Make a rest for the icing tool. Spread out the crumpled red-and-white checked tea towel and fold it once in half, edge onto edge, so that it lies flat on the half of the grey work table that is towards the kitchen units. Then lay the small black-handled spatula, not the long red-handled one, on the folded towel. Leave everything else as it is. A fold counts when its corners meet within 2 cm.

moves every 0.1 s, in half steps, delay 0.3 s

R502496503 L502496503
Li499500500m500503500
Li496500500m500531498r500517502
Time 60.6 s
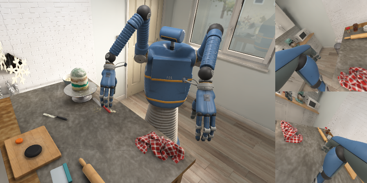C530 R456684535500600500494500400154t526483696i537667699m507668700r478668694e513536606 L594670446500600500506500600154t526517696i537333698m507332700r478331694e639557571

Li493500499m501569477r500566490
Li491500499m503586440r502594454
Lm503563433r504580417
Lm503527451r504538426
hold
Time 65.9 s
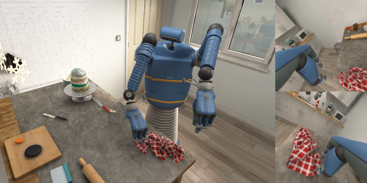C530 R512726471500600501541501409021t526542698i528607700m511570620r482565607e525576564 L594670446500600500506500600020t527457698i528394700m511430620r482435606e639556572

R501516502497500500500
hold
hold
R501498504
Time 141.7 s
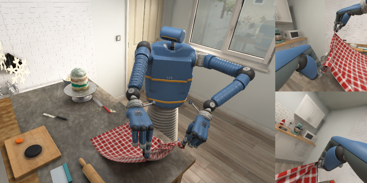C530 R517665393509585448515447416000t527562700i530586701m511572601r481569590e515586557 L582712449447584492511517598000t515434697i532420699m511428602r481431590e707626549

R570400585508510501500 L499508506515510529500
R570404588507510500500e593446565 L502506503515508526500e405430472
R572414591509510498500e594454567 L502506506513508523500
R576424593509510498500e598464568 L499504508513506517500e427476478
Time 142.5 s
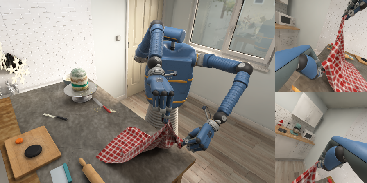C530 R540632418503589454505454411000t527562700i530586701m511572601r481569590e537555583 L580715452423562513520505598000t515435697i532421699m511428602r481431590e696615545

R549478561507506500500e536494530 L493502508504502505500
R545480556507506500500e521494524 L493504508504502505500
R548480556507506500500e514492525 L493504508504500505500
R552478558507506500500e511490524 L496502508502500506500
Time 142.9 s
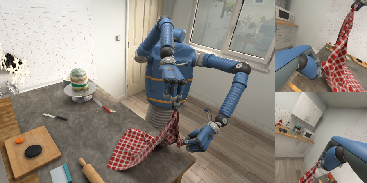C530 R553625432501590457500457410000t527562699i530586701m511572601r481569590e551549597 L580716454420557517522502598000t515435697i532421699m511428602r481431590e692615544

R555474559507506500500e508488524 L498502507502500506500t513476492i503521491
R552474558e503490520 L499500508503502508500t513487496i501509496m500501504r500501504
R547478552507504500500e499492516 L499502506t512506500i498487502m500501509r500502508
R533482540e495496504 L501500504t512520501i497475501m500504513r500506512
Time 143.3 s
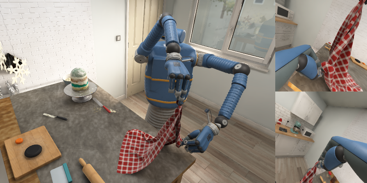C530 R560622440499591459497459409000t527562699i530586701m511572601r481569590e554546605 L579717454418554519523500597000t515435697i532421699m511428602r481431590e691617543

R521488527504502499500e491500492 L502496503501500502500t513523502i497475502m500502513r500504511
Re488504481 L507492502t505518501i497481500m500500505r500501509
R503498508 L511490501t501507500m500499503
R501498504 L516488501t499501500i499497499m500499503
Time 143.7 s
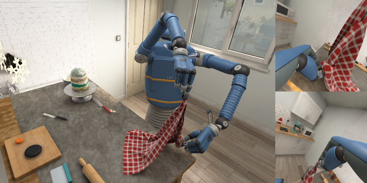C530 R568618449497592461494461408000t527562699i530586701m511572601r481569590e557543613 L579717455417551521524500597000t523441697i530411700m511430610r482434598e691618543

L523486500500498500500t499499500
R502496506e486506475 L534484499
R500494507e485504477 L546480497500496500500
R502490509e485504477 L559478495500496500500
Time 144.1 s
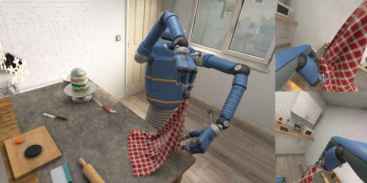C530 R569618450497593462494462408000t527562699i530586701m511572601r481569590e556543613 L580716455416551521524499597020t527458698i528393700m511431618r482435607e692618543

R500488507e487504477 L564474494500494500500
R502488509e487504477 L570472492500494500500
R502490509e487504477 L572472492500494500500
R502490509e487504477 L571474494500496500500
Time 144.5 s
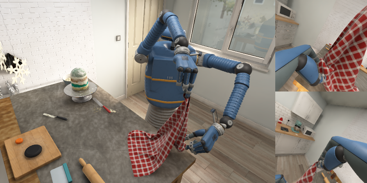C530 R570618451498593462494462408000t527562699i530586701m511572601r481569590e555542613 L587714454416551519522499598020t527457698i528393699m511431620r482435607e696615545

R500490507e487506477 L568472493500496500500
R500490507e487506477 L562476495500496500500
R499490506e487506477 L552478495500496500500
R501492504e488506474 L539484498
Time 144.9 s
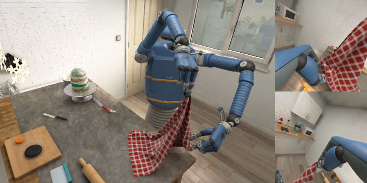C530 R571616451498593463494462408000t527562699i530586701m511572601r481569590e553541614 L599710452415550516518499598020t527457698i528393699m511431620r482435607e702612549

Re488506474 L527488499500498500500
R498496504
hold
hold
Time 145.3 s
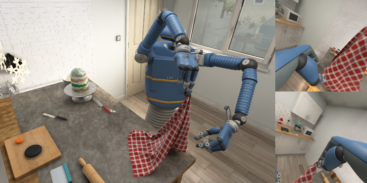C530 R571615452498593462494462408000t527562699i530586701m511572601r481569590e551540614 L608707451415550514516499599020t527457698i528393699m511431620r482435607e706609551

hold
hold
hold
L497496502
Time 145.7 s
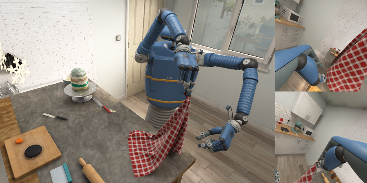C530 R571615452498593463494462408000t527562699i530586701m511572601r481569590e550540614 L610706450415550514516499599020t527457698i528393699m511431620r482435607e707609552

R494496505 L494496502
L492496503
hold
R495496504 L495496504
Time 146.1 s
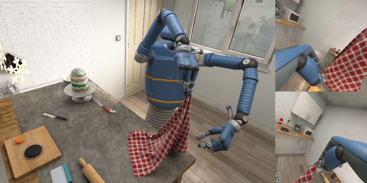C530 R572615452498593463494462408000t527562699i530586701m511572601r481569590e550540614 L610706451415550514516499599020t527457698i528393699m511431620r482435607e707609552

hold
hold
hold
hold
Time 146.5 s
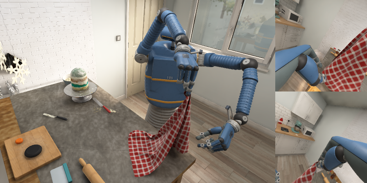C530 R571615452498593463494462408000t527562699i530586701m511572601r481569590e550540614 L610706451415550514516499599020t527457698i528393699m511431620r482435607e707609552

hold
hold
hold
hold
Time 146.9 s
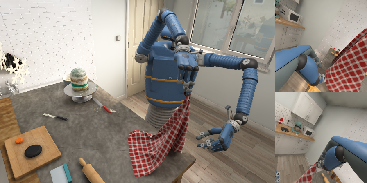C530 R571615452498593463494463407000t527562699i530586701m511572601r481569590e550540614 L610706450415550514516499599020t527457698i528393699m511431620r482435607e707609552

hold
hold
hold
hold
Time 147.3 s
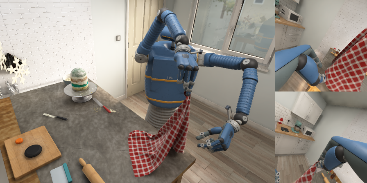C530 R571615452498593463494462408000t527562699i530586701m511572601r481569590e550540614 L610706450415550514516499599020t527457698i528393699m511431620r482435607e707609552

hold
hold
hold
hold
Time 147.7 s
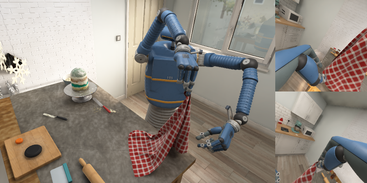C530 R571615452498593463494462408000t527562699i530586701m511572601r481569590e550540614 L610706450415550514516499599020t527457698i528393699m511431620r482435607e707609552

hold
hold
hold
hold
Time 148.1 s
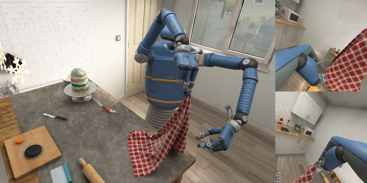C530 R571615452498593463494462408000t527562699i530586701m511572601r481569590e550540614 L610706450415550514516499599020t527457698i528393699m511431620r482435607e707609552

hold
hold
hold
hold
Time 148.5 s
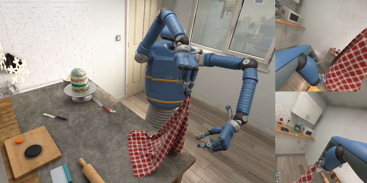C530 R571615452498593463494462408000t527562699i530586701m511572601r481569590e550540614 L610706450415550514516499599020t527457698i528393699m511431620r482435607e707609552

hold
hold
hold
hold
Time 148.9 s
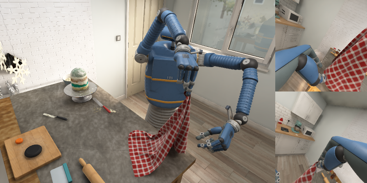C530 R571615452498593463494462408000t527562699i530586701m511572601r481569590e550540614 L610706450415550514516499599020t527457698i528393699m511431620r482435607e707609552

hold
hold
hold
hold
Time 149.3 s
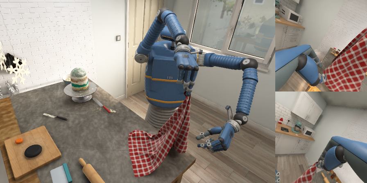C530 R571615452498593463494462408000t527562699i530586701m511572601r481569590e550540614 L610706450415550514516499599020t527457698i528393699m511431620r482435607e707609552

hold
hold
hold
hold
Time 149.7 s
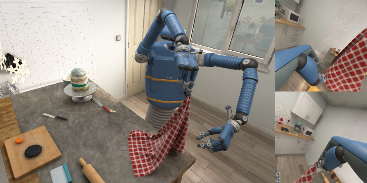C530 R571615452498593463494462408000t527562699i530586701m511572601r481569590e550540614 L610706450415550514516499599020t527457698i528393699m511431620r482435607e707609552

hold
hold
hold
hold
